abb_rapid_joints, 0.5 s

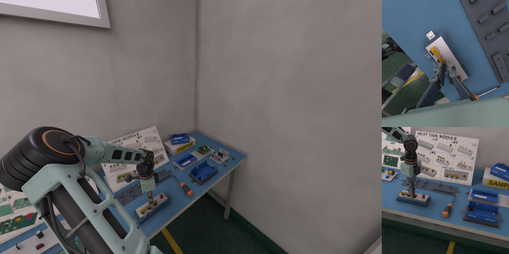R joints -8 47 -57 114 54 51 47, 390 -263 919, 1 1 -100, 80 -60 0, 7. Torso joints 400. Base. Camera -33 56 1570, 46 -78 -42, -86 -50 0
MoveAbsJ [-7.6,47.1,-57.1,113.7,53.5,50.7,47.4], vmax, fine, tool0;
g_MoveTo 7.3;
Set_torso [400.1];
Set_base [0.0,0.0,0.0];

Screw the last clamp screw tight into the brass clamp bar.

MoveAbsJ [-9.9,49.5,-60.8,113.9,56.6,53.1,61.1], vmax, fine, tool0;
g_MoveTo 0.0;
Set_torso [399.1];
Set_base [0.0,0.1,0.0];
